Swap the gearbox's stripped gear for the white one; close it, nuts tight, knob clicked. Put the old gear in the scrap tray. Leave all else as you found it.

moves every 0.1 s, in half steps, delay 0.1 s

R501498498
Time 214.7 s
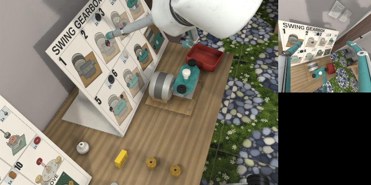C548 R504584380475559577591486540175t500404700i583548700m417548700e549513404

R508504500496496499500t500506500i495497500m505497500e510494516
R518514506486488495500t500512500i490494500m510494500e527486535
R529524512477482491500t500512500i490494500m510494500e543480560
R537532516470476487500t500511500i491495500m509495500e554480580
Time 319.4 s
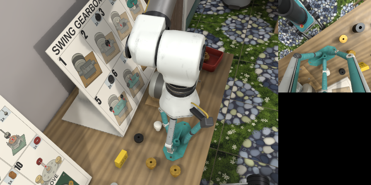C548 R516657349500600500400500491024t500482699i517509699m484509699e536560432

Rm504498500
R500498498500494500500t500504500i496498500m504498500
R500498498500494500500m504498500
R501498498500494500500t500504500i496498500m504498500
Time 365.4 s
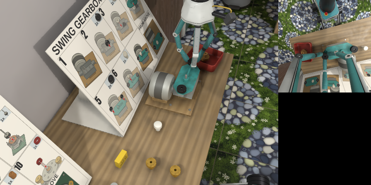C548 R532639404500600500409500459018t500486699i514508700m486509699e586563474

R499498496500548500500
R497498497500584500500e505498503
R499498496500612500500
R499498496500630502500t501516495i474487489e504492501
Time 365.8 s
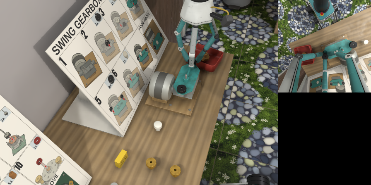C548 R532639404500600500402500480018t500486699i514508700m487509699e586562474

R499498496500638502500
R500500498500642502500
R500500498500642502500e509494502
R500500498500644500500
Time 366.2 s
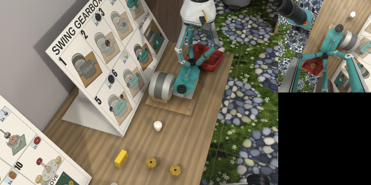C548 R532639404500600500415500553018t500486699i514507700m487509699e586561473

R500498498500644500500e509490502
R500500500500644500500t501516494i473488488m522490491
R500500500500642502500
R500498500500642502500e508492500
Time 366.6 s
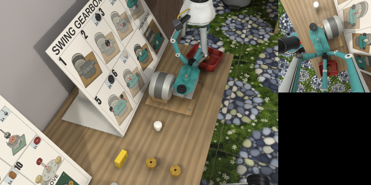C548 R532639404500600500480500598018t500485699i514507700m487508699e586560473

R502498500500642502500
R502498500500644500500
R502500500500644500500e506494501
R502500500500644500500
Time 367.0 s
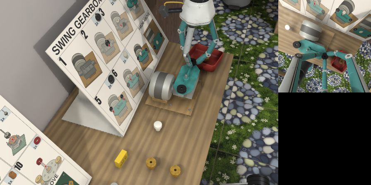C548 R532639404500600500556500583018t500485699i514508699m487508699e587558473

R502498500500642500500
R504498499500642500500e509492502
R504498499500642500500
R504498499500644500500
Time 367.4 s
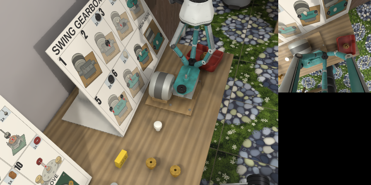C548 R531639404500600500599500516018t500485699i513508699m486508699e587557473

R504498499500644500500e506490499
R503498497500644500500
R503498497500642500500
R503498497500642500500e506492501
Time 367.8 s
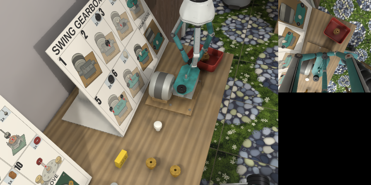C548 R531639404500600500580500439018t500485699i513508699m486508699e587555472

R503498497500640500500
R503498497500626500500
R503498495500606500500e504494499
R501498496500570500500
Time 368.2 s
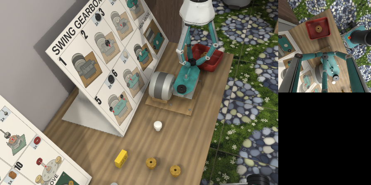C548 R532639404500600500514500401018t500486699i513508699m486508699e587553472

R501498496500538500500t501516495m522491492
hold
hold
hold
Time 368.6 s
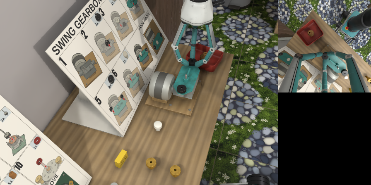C548 R532639404500600500483500401018t500486699i513508699m486508699e587552472

hold
R501498496500494500500t501508497i487493495m511495496
R501498496500486500500t500501500i500500501m500500501
R501494496500462500500t500499500i501501500m499501500
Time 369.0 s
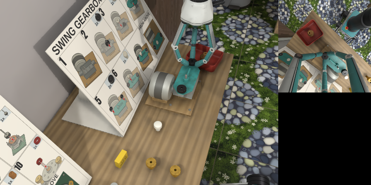C548 R532639404500600500484500401018t500485699i514508699m486508699e587552472

R501490498500438502500t500499500i501501500m499501500
R501490498500406502500t500499499i502501499m499502499e509506504
R501490498502382500500t500498500m499502500
R501494498502366500500t500496500i503501500m498502500
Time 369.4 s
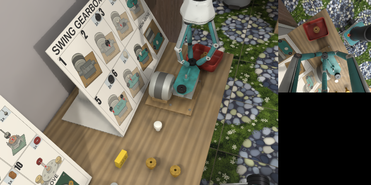C548 R532638404500600500521500402023t500483699i516510699m484509699e588553472

R501496498502360500500t500497500
R501498498500358500500t500498500e505516505
R501496498500356500500
R501498498500356500500t500499501m499500500
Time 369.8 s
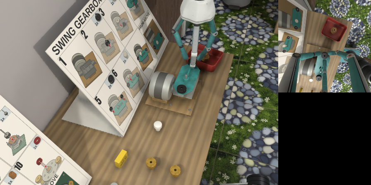C548 R532637404500600500584500446029t500479699i518510700m482511700e587555472

R501498498500356500500e505512503
R501498498500356500500
R501496498502356500500
R501496498502356500500e506510507
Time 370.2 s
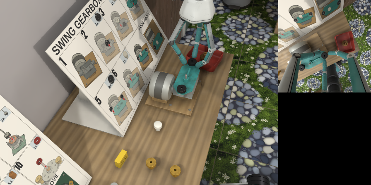C548 R532637404500600500597500525030t500478700i518511700m481511700e587556473

R501498498500356500500
R501498498500356500500
R501498498500356500500e505512503
R501498498500356500500
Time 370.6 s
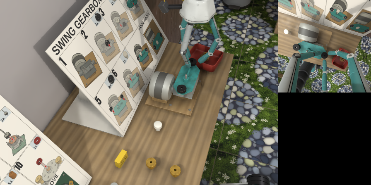C548 R532637404500600500549500587030t500478700i518511700m481511700e587558473

R501498498500356500500
R501498498500356500500e505514503
R501496498500356500500
R501496498502356500500
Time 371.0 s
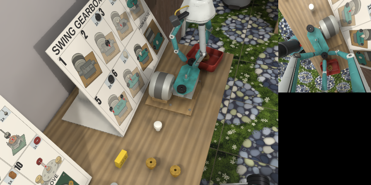C548 R532637404500600500470500595030t500478700i518511700m481511700e587560473

R501498498502356500500e503510505
R500498498500356500500
R501498498500356500500
R501496498500356500500e505508503
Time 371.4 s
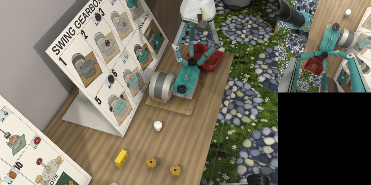C548 R532637404500600500410500543030t500478700i518511700m481511700e586561473

R501498498502358500500
R501502498502372500500
R501508498502392500500
R501508498500430500500
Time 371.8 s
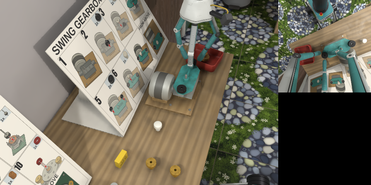C548 R532637404500600500405500468030t500478700i518511700m481511700e586562474

R501504498500462500500
hold
hold
hold
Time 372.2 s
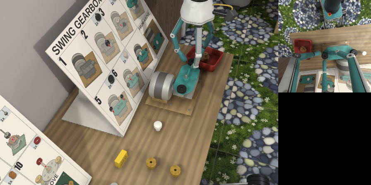C548 R532638404500600500415500447030t500478700i518511700m481511700e586564474

hold
R501498496500502500500t500506500i496497500m505497500
R501498496500504500500
R501498496500506500500t500506500i495497500m505497500
R501498498500506500500t500501500i495498500m505497500
R501498498500510500500t500505498i496498498m504498498
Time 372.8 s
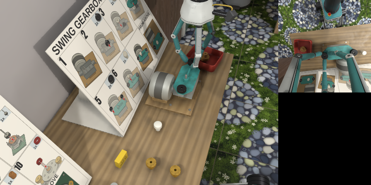C548 R532638404500600500414500448022t500483700i515508700m485508700e586564474

R501498498500516500500t500512496i488493495m512493495e506494501
R501498498500536500500t500518493i480489491m520489491
R501496496500558500500t500519493i476487490m522486490
R501496496500590500500
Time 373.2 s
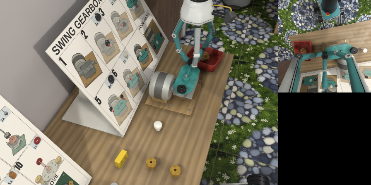C548 R532639404500600500410500456019t500484699i515507699m487508699e586563474

R501496496500616500500e507496503
R501496498500634502500i477490491
R501496498500640502500t500515495i480492492m518487492
R501496498500642502500t500512496i483495494m514488494e507494503
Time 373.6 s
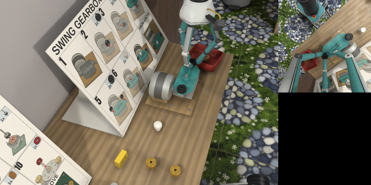C548 R532639404500600500401500513018t500485699i514506699m487509699e586562474

R501496498500644500500
R501496498500644500500t500514496i480493493m516487493e509492502
R501496498500644500500t500512496i482494494m515488494
R502496500500644500500t500513496i481494493m516488493e511492504
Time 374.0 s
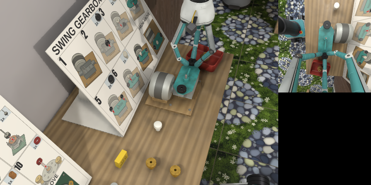C548 R532639404500600500441500581018t500485699i514507699m487508699e586561473

R502496500500644502500i482494494m515488494
R502496500500644502500i481493493m516488493
R501496498500644502500t500516495i479492492m518487492e509492502
R501498498500644500500t500517494i477491491m521486491
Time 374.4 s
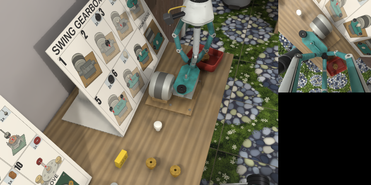C548 R532639404500600500518500598018t500484699i514507699m486508699e586560473

R501496498500644500500t500518493i476491490m522485490
R503496497500644500500t500518494e506492501
R503496497500644500500
R503496497500642500500
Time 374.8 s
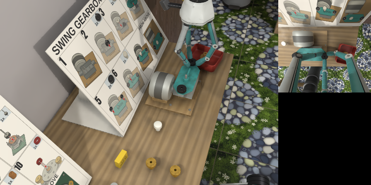C548 R531639404500600500584500554018t500485699i513507699m486508699e587558473

R503496497500642500500e509490502
R503496497500644502500
R503496497500644502500
R503496497500644500500e509492502
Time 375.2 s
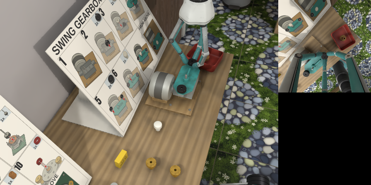C548 R532639404500600500597500477018t500485699i513507699m486508699e587556473

R501496498500644500500
R501496496500644500500
R501496496500640500500e506490501
R501496496500628500500
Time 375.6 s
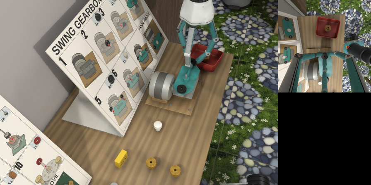C548 R532639404500600500550500413018t500485699i513507699m486508699e587555472

R501496496500608500500
R501496496500572500500
hold
hold
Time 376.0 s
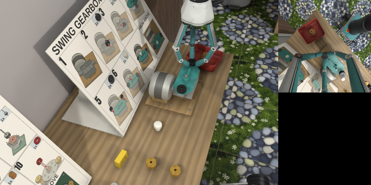C548 R532639404500600500489500401018t500485699i513507699m486508699e587553472

hold
hold
hold
R501496498500494502500t500509498i488496496m511492496
R501494498500486502500t500501500i500500501m500500501
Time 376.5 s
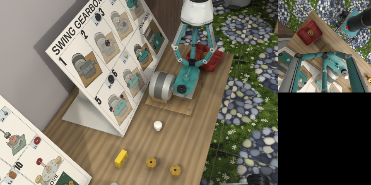C548 R532639404500600500483500402018t500485699i513507699m486508699e587553472

R501490498500464500500t500499500i501500500m499500500
R501488498500438500500t500499500i501501500m499501500e509500502
R501490496502406500500t500498499i501501499m499501499
R501492496502382500500t500498499i502501499m498502499
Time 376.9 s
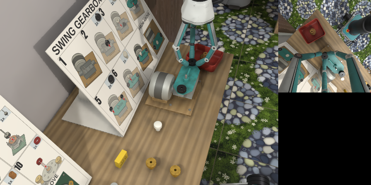C548 R532638404500600500500500400022t500482700i515508700m484508700e587553472

R501494498502366500500t500497499i503501499m497502499
R501496498500360500500t500498500i503501500e505518505
R502498500500358500500t500498501i502501501
R501498498500356500500i501501501
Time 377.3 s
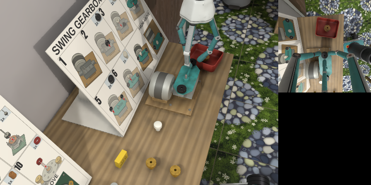C548 R532637404500600500565500424028t500480699i518510699m481510699e587555472

R501498498502356500500e506512507
R501498498502356500500
R501498498502356500500
R501498498500356500500e505512503
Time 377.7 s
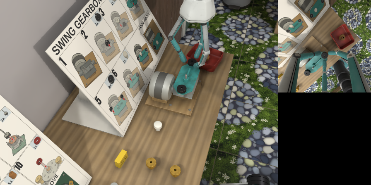C548 R532637404500600500600500494031t500478700i519511700m481511699e587556473

R501498498500356500500
R501498498500356500500
R501498498500356500500e507510504
R501498498500356500500
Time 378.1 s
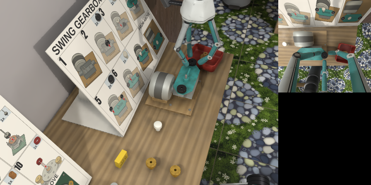C548 R532637404500600500573500569031t500478700i519511700m481511699e587558473

R501498498500356500500
R501496498502356500500
R501498498502356500500e503512505
R501498498502356500500
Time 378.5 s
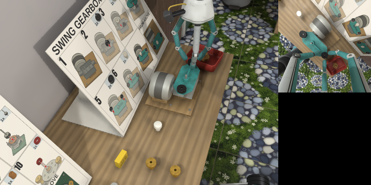C548 R532637404500600500500500600031t500478700i519511700m481511699e587560473

R501498498500356500500
R501498498500356500500e505510505
R501498498500356500500
R501496498502356500500
